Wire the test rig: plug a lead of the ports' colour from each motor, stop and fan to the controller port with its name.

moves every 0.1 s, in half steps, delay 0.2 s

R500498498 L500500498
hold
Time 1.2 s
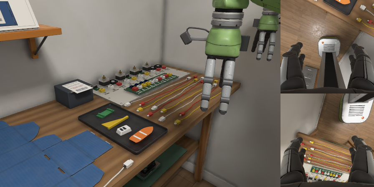C524 R624551470500600500468500405126t518426647i518574647m482574647r482426647e634508396 L541550364500600500532500595126t518574647i518426647m482426647r482574647e595503311

hold
R502500498 L502498498
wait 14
L496500497502502502500t500499500i500501500m500501500r500499500
L475500492502508510500t500494500i500506500m500506500r500494500
L448500484505516523500t500488500i500512500m500512500r500488500
L414492479508524538500t500489500i500511500m500511500r500489500
L390484475512530552500t500491500i500511500m500511500r500489500
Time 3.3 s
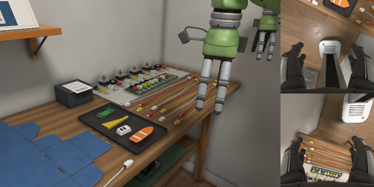C524 R624551470500600500468500405126t518426647i518574647m482574647r482426647e634508396 L536551363492600502537501593118t518567647i518433647m482433647r482567647e595504310

L382468476513532561500t500494500i500511500m500511500r500489500
L386456480513530563500t500495500i500511500m500511500r500489500
L394438482512524565500t500495500i500511500m500511500r500489500
L400426479512516567500t500493500i500511497m500511497r500489497
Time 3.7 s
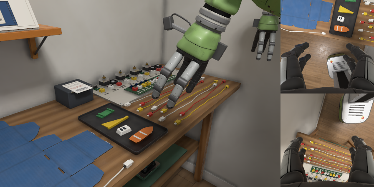C524 R624551470500600500468500405126t518426647i518574647m482574647r482426647e634508396 L511545359457589516555512583094t518557647i518447647m482447647r482553647e599509306

L407416461515496563500t500492499i500511492m500511492r500489492
L413408444517476559500t500492499i500512486m500512486r500488486
L425398436523470558500t500491496i500512487m500512487r500488487
L439390438525472560500t500491493i500511492m500511492r500489492
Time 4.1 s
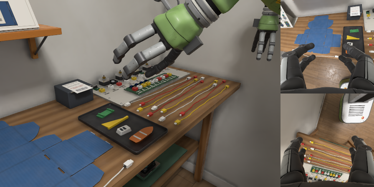C524 R624551470500600500468500405126t518426647i518574647m482574647r482426647e634508396 L490527352424561522545526585069t518547646i518463639m482463639r482537639e602513304

L453380440521476562500t500491490i500511497m500511497r500489497
L465376448515482563500t500488488i500506499m500506499r500494499
L479372464500490565500t500490491i500506499m500506499r500494499
L493376481486494565500t500492496i500504500m500504500r500496500
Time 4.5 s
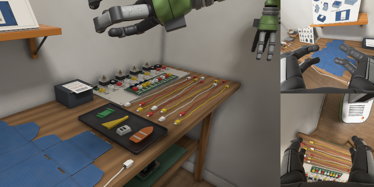C524 R624551470500600500468500405126t518426647i518574647m482574647r482426647e634508396 L479502340403521514519526595042t518534635i518476631m482476631r482524631e605517303

L502400498480500554500t500494499
L508430511482504538500t500495500
L507462509491504521500
L504486503t500495498i500505497m500505497r500495497
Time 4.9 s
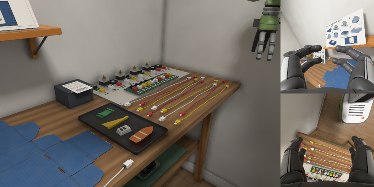C524 R624551470500600500468500405126t518426647i518574647m482574647r482426647e634508396 L478481339402486513506541591029t518524631i518479631m482479631r482521631e605519303

Lt500498500i500501500m500501500r500499500
Lt500498499i500504498m500504498r500496498
Lt500499501i500498501m500498501r500502501
hold
L502498498
L503498496
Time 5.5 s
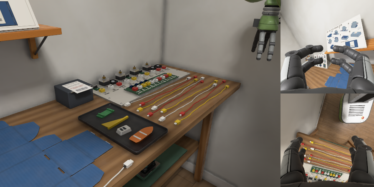C524 R624551470500600500468500405126t518426647i518574647m482574647r482426647e634508396 L478479340403483514506542591023t518520631i518481630m482481630r482519630e605519303

hold
hold
hold
R478502509500514498500t500505500i500495500m500495500r500505500 L507474505492502513500
R451504519503532494500t500511500i500489500m500489500r500511500 L516448515483506530500
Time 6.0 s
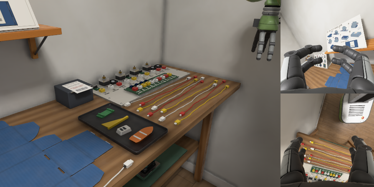C524 R624551470500600500468500405126t518426647i518574647m482574647r482426647e634508396 L478479339403483514506542591024t518520631i518480630m482480630r482520630e605519303

R415506525505552493500t500511500i500489500m500489500r500511500 L530422527475512547500
R387508525509564491500t500509499i500489499m500489499r500511499 L545408535469516558500
R368504518513572494500t500506500i500489500m500489500r500511500 L562408544464516563500
R359500507517572496500t500505500i500489500m500489500r500511500 L565426550462518561500
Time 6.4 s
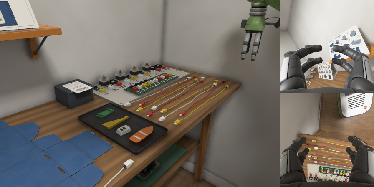C524 R608552475506600502439506421105t518439647i518560647m482560647r482440647e631506403 L485463345413458526497557582024t518520631i518480630m482480630r482520630e605519303

R354496492520572499500t500506500i500488500m500488500r500512500 L539470563459522542500
R348492477524572502500t500507500i500489497m500489497r500511497 L501522573457526518500
R347490458527570508500t500508500i500489492m500489492r500511492 L453578570456522485500
R345486442528568514500t500508500i500487486m500487486r500513486e437488504 L417620554458514459500e481466507
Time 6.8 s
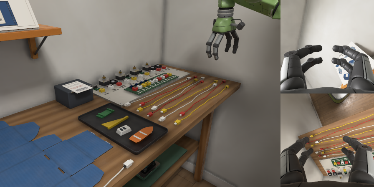C524 R581552475512599510411515458086t518446647i518548647m482548647r482452647e624503410 L493455357432444548487573567024t518520631i518480630m482480630r482520630e605518303

R348480424528566518500t500509497i500488487m500488487r500512487 L400638519462498444500
R356478411525564522500t500509493i500489492m500489492r500511492 L400642491463488438500
R385480418521552521500t500509490i500490497m500490497r500510497 L442646483456488441500
R421484433515536519500t500512487i500494499m500494499r500506499e473492490 L487650480450492444500e496442501
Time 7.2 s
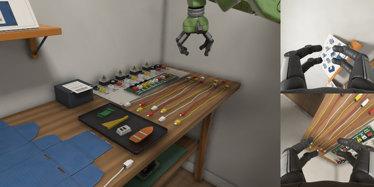C524 R545549461512596525401508514055t518459643i518530631m482530631r482470631e607498411 L473484366423487563518589541024t518520631i518480630m482480630r482520630e595505306

R461490462508518513500t500511491i500495500m500495500r500505500 L512648463448488443500e502478500
R490496484t500508495i500496500m500496500r500504500e494502497 L517638442448480445500e494506501
R502498498t500506499e498498500 L515628431447478447500
Rt500505500i500498500m500498500r500502500 L511614431447480449500
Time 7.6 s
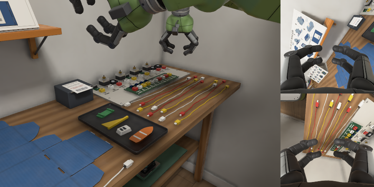C524 R534547452508595531405498531034t518472631i518522631m482522631r482478631e602497408 L472517358423539551551585512024t518520631i518480630m482480630r482520630e595500306

R500500502500500500500t500506500 L513604439447488447500
Rt500505498i500495498m500495498r500505498 L521596444446498445500
Rt500501500i500499500m500499500r500501500 L531572444446502445500
Rt500502499i500495498m500495498r500505498 L540552435443504447500
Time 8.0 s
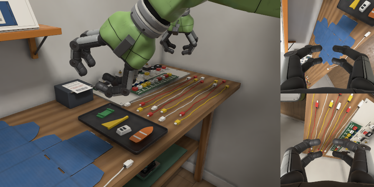C524 R534547452508595531405498531024t518479630i518520630m482520630r482480630e602496408 L476541344442578522578561489024t518520631i518480630m482480630r482520630e586494309

Rt500500501i500502501m500502501r500498501 L548526426443504449500
L552506423443504451500
Ri500503501 L545490432452502458500
L532484450464502470500
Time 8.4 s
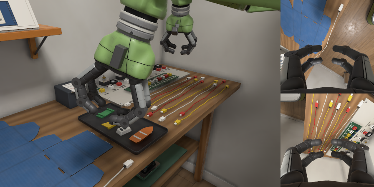C524 R534547452508595531405498531023t518480631i518519630m482519630r482481630e602496408 L485549328474596487593521469024t518520631i518480630m482480630r482520630e575488313

L518488474480502483500
L507496491
hold
Le498554500
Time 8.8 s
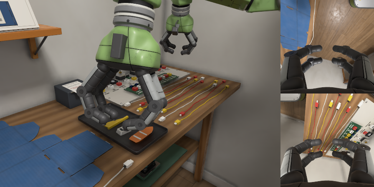C524 R534547452508595531405498531024t518480631i518520631m482520631r482480631e602496408 L490546321488595471594502466024t518520631i518480630m482480630r482520630e571485314

hold
hold
R502498498 L504500503
R504498499
hold
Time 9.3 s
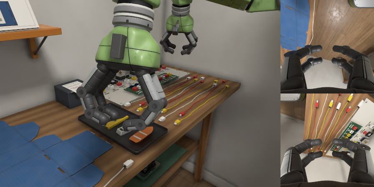C524 R534547452508595531405498531024t518480631i518520631m482520631r482480631e602496408 L490547321488595471594502466024t518520631i518480630m482480630r482520630e571485314

hold
hold
B501502499
B502506498
B505513495
